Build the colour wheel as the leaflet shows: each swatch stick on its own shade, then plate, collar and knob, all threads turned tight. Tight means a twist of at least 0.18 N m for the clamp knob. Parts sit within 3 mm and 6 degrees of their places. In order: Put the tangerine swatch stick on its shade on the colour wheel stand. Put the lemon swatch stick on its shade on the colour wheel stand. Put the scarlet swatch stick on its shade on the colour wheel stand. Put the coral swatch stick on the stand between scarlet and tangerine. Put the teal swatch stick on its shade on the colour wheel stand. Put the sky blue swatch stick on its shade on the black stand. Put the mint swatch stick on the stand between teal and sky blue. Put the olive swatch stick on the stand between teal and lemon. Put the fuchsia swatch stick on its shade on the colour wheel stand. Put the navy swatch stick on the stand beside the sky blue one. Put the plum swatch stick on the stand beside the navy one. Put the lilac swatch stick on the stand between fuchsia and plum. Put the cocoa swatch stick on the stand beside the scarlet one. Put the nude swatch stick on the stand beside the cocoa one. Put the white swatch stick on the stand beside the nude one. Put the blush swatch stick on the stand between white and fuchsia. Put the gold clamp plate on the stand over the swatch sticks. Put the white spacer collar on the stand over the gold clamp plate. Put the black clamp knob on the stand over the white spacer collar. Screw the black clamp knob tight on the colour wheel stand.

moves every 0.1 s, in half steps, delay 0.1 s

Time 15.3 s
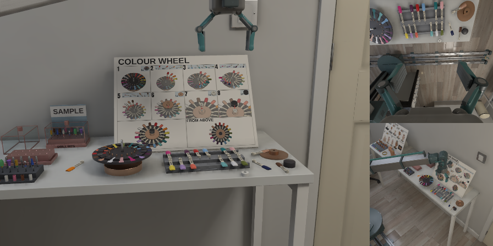C515 R522510444500600500600500509096e505459427

hold
B500496500
B500485500
B500471500
B500457500
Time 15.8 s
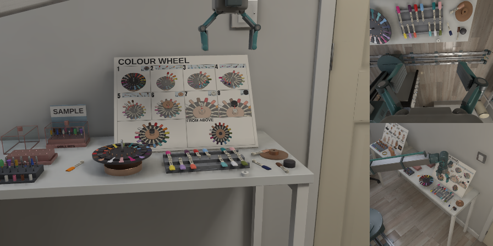C515 R526509444500600500600500509096e507459427

B500448500
B500442500
B500441500
B500443500
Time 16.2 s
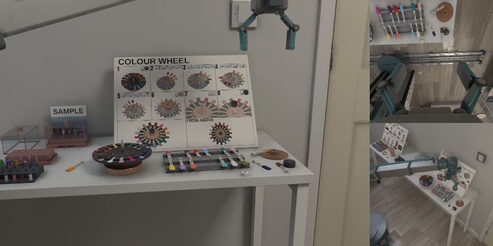C515 R553510446500600500600500509096e535459429

B500450500
B500460500
B500472500
B500486500
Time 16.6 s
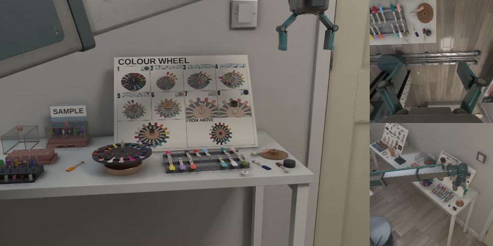C515 R570510448500600500600500509096e551459431

hold
hold
hold
hold
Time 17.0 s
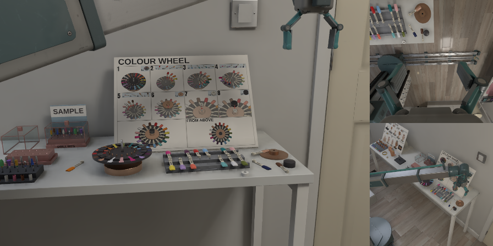C515 R571509448500600500600500509096e554459431

hold
hold
R483506501500500500460
R463512502500502500460
R436520503500502500460
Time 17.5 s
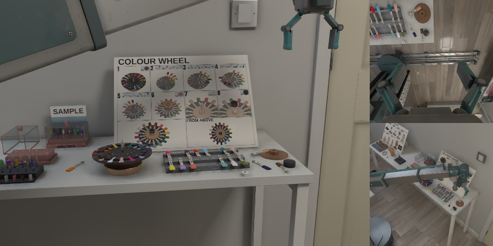C515 R571510448500600500600500509093e552460431

R416524504500504500460
R391534506500506500460
R369540507500508500460
R353546507500510500463
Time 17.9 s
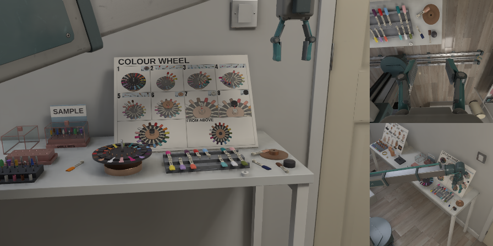C515 R557514449500600500600500506042e537465431

R346548507500512500500
R346550507500514500500
R344552508500514500500
R343552507501514502500
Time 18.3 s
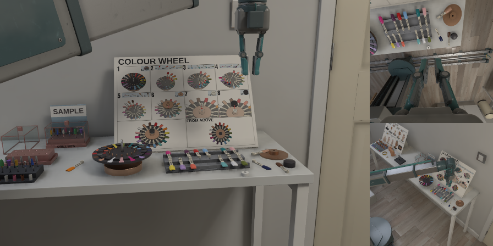C515 R535521450501600500600499500013e519470431

R343552507501516502500
R346552507501516502500
R346554507500516500500
R346556507498516501500
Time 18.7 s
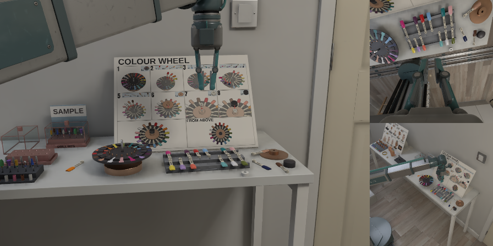C515 R506531452501600500600500490013e490480431

R346556507498516501500
R346558507501516502500
R346560507501516502500
R347560506501516502500
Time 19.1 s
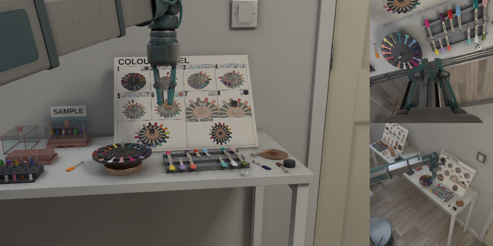C515 R481540453501600500598499481013e468489431

R349562507500516500500
R350566506500514500500
R351568508500514500500
R354574508501512502500
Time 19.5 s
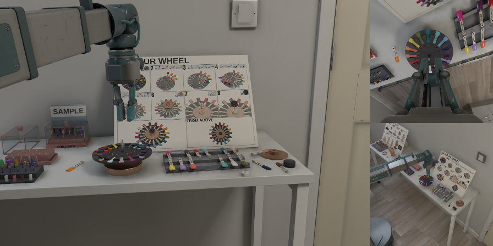C515 R456551455501600500596499473013e446498431

R360578506500510503500
R380584505500508503500
R403584504501506502500
R437572502
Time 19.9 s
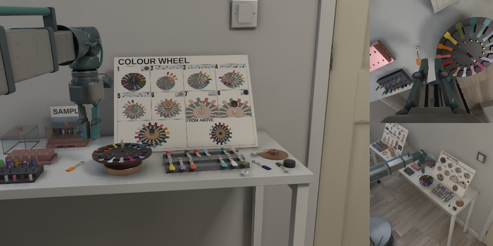C515 R436562456501600500595499468013e432506431

R467554501
R487532500
hold
hold
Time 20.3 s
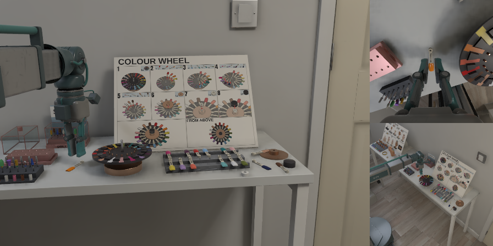C515 R428572456500600500594500466013e426515431

hold
hold
R499512498
R499526498
R499534498
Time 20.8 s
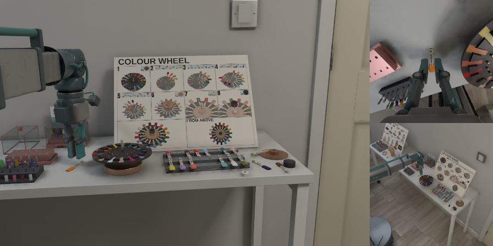C515 R428573456500600500594500466013e426516431

R499532498
R499522498
R500514500
hold
